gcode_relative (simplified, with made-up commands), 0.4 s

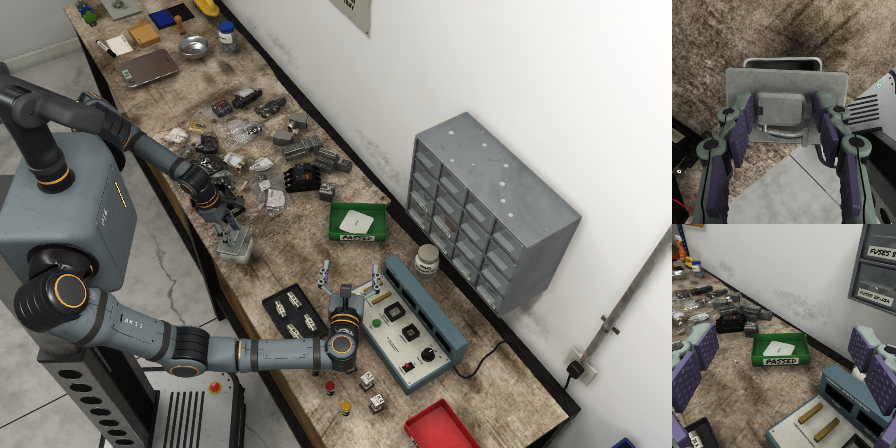R 618 24 300, 13 99 -2, 99 -13 -1, 101. L 289 282 96, 30 -6 -95, -19 -98 0, 48. Camera 568 -803 1524, 1 61 -79, 100 -3 -1

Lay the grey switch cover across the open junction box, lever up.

T2 G91 G1 X3.7 Y0.4 Z-18.9 A0.0 B-0.3 C1.6 S36.7
